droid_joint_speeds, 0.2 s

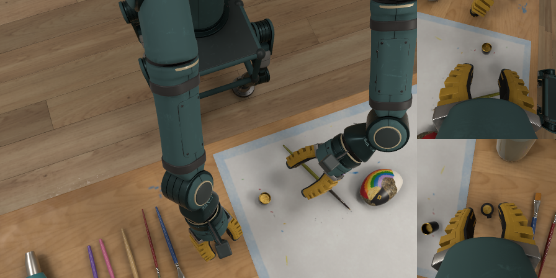R joints -11 66 -32 76 60 21 109, 741 -198 39, 48 15 -86, 30 -95 0, 42. L joints -9 69 -17 70 55 52 59, 678 3 62, 6 -71 -71, -100 -9 0, 46. Torso joints 63. Camera 793 -246 911, -29 11 -95, 34 94 0

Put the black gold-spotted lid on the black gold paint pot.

[0.03, 0.20, -0.05, -0.26, -0.02, 0.07, 0.13, 0.53, 0.00, -0.01, 0.01, 0.03, 0.01, -0.02, -0.02, 0.49, 0.000]
